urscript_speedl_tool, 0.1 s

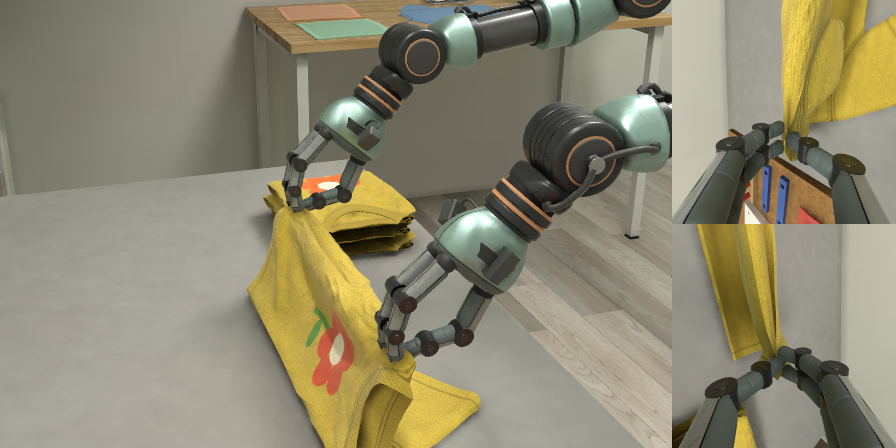R -51 440 1134, -62 76 -22, -74 -65 -16, 0, tips 0 -10 145, 12 1 146, -12 3 146. L 56 441 768, -64 76 -13, 72 65 25, 1, tips 0 12 145, 12 -7 148, -12 -6 147. Base. Camera 1379, 0 39 92, 100 1 0

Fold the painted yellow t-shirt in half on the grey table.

speedl(in_tool([-0.004, -0.061, 0.009, 0.08, -0.02, -0.01]), a=5) # right
rq_move(255) # right
set_thumb([0.000, 0.000, 0.000]) # right
set_index([0.000, 0.000, 0.000]) # right
set_middle([0.000, 0.000, 0.000]) # right
speedl(in_tool([0.001, 0.059, 0.005, -0.07, -0.03, 0.00]), a=5) # left
rq_move(255) # left
set_thumb([0.000, 0.000, 0.000]) # left
set_index([0.000, 0.000, 0.000]) # left
set_middle([0.000, 0.000, 0.000]) # left
set_base([0.000, 0.000, 0.00])
